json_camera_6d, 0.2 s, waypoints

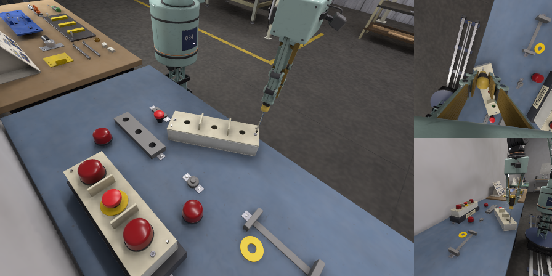R 188 -131 587, -8 67 73, -56 58 -59, 30. Base. Camera 569, 8 -67 -74
{"arm": {"position": [0.188, -0.131, 0.587], "rotation": [0.824, 0.459, -0.333, -0.562, 0.579, -0.591], "gripper": 0.030}, "base": [0.000, 0.000, 0.000]}

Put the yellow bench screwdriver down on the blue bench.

{"arm": {"position": [0.183, -0.148, 0.577], "rotation": [0.898, 0.361, -0.250, -0.436, 0.669, -0.602], "gripper": 0.020}, "base": [0.000, 0.000, 0.000]}
